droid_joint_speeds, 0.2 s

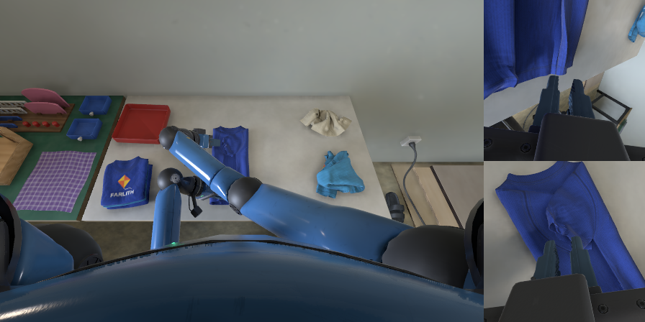R joints -50 41 48 -41 -97 60, 550 115 84, 41 -51 -75, -32 -85 41, 18. L joints 1 -17 120 49 -99 9, 327 55 68, 0 -74 -67, 0 -67 74, 16. Torso joints 658. Base. Camera 94 1 784, 47 0 -88, 1 -100 0

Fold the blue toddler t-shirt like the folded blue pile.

[0.08, -0.33, 0.65, 0.05, -0.07, -0.46, 0.78, -0.05, 0.04, 0.09, -0.21, -0.09, -0.16, 0.79, 0.000, 0.000, 0.000, 0.00]
